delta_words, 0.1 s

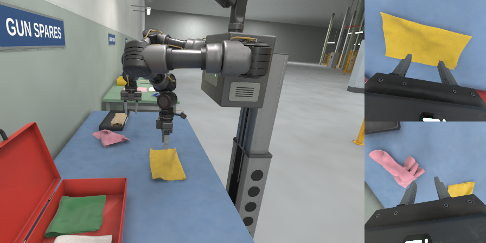R -264 374 1225, 0 100 0, 98 0 21, 45. L -49 439 974, 0 100 0, 18 0 -98, 67. Base. Camera 1351, 2 32 95, 100 -7 0

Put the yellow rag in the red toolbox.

R right 0 L right 2 down 13 away 1 B500500500
